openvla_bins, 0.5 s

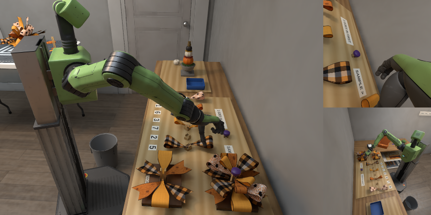R 217 127 964, 32 88 36, 77 -46 43, 82, tips 15 -1 124, 24 95 125, 6 95 125, -10 40 66. Base. Camera 1593, 0 -84 -54

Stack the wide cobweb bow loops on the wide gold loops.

128 128 128 128 128 128 217 128 128 128 128 128 128 128 128 128 128 128 128 128 128 192
